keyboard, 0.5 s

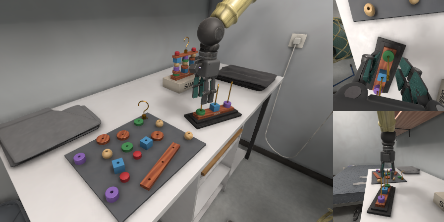R 146 310 630, 1 100 0, -43 1 90, 48. Camera 1204, 1 52 86, 100 -1 0

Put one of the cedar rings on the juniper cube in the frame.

> a89 r21 s37 z11
